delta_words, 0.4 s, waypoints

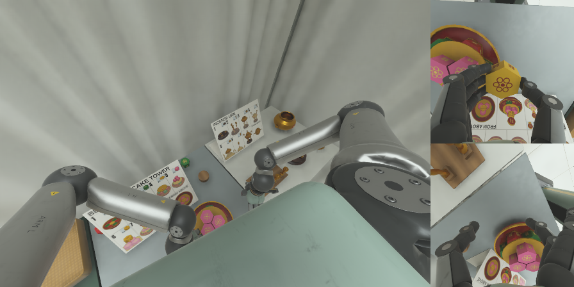R 165 712 209, -1 100 1, 12 1 -99, 83, tips 0 -51 145, 23 103 129, 0 49 147, -23 102 129. L -100 710 26, -1 100 0, -82 -1 -57, 51, tips 0 36 145, 23 -27 146, 0 -33 147, -23 -30 147. Base. Camera 884, 0 79 61, 100 0 0

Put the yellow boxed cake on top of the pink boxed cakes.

R left 1 tipleft 1 open 1t500499500i500500500m500500500r500500500 L right 70 up 4 away 83 tipaway 0 close 14t500492499i500501500m500507499r500504499 B500500500
